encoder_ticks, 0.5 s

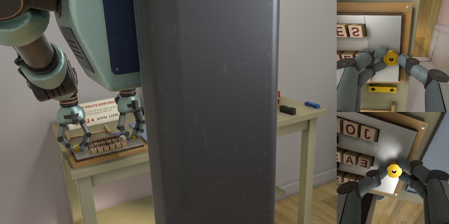R joints 45 -13 39 -9 -85 82, 622 -103 43, 0 1 -100, 32 -95 -1, 15, tips 0 -17 146, 12 16 146, -12 16 147. L joints 46 -14 37 -10 -84 -82, 624 97 43, 0 0 -100, 5 100 0, 16, tips 0 16 145, 12 -17 146, -12 -17 146. Torso joints 837. Base. Camera -489 233 479, 87 -38 -30, -42 -91 -7
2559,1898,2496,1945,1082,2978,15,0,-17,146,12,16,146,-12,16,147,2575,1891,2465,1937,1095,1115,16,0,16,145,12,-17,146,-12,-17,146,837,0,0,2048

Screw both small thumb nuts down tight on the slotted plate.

2568,1898,2481,1942,1089,3733,1,0,-6,142,12,7,144,-12,7,144,2583,1890,2451,1939,1101,363,1,0,9,143,12,-11,144,-12,-13,145,837,0,0,2048
